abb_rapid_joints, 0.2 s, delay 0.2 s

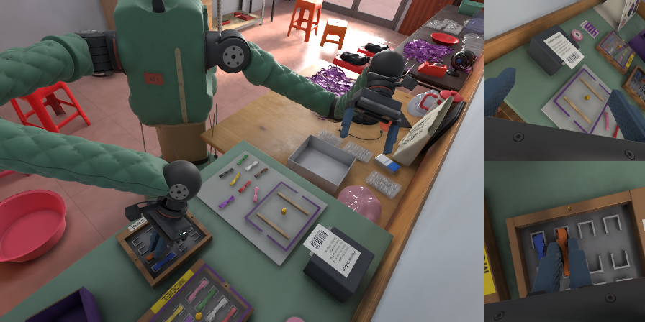R joints 106 22 -109 107 -99 95 137, 743 -14 35, 29 -38 -88, -80 -60 0, 11. L joints 9 61 31 126 -95 80 16, 616 519 234, 75 -40 -53, -32 -92 24, 110. Torso joints 451. Camera 1037 120 655, -67 14 -73, 15 99 6
T_ROB_R: MoveAbsJ [106.2,21.6,-108.5,107.2,-99.2,94.5,136.8], vmax, fine, tool0;
T_ROB_R: g_MoveTo 10.8;
T_ROB_L: MoveAbsJ [8.6,60.6,30.8,126.2,-94.7,79.9,16.1], vmax, fine, tool0;
T_ROB_L: g_MoveTo 110.0;
Set_torso [451.0];

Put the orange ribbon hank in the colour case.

T_ROB_R: MoveAbsJ [105.9,21.5,-108.7,107.0,-99.3,94.5,137.3], vmax, fine, tool0;
T_ROB_R: g_MoveTo 25.8;
